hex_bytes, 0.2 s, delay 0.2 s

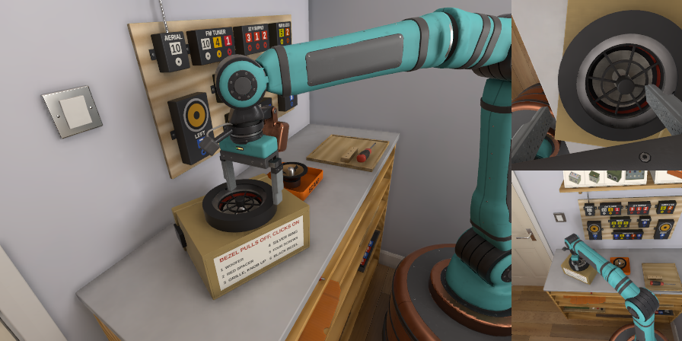R -36 301 491, 0 100 0, -82 0 58, 110. Camera 1301, -5 46 89, 99 10 0

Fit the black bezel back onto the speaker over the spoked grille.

80084687080080080000B
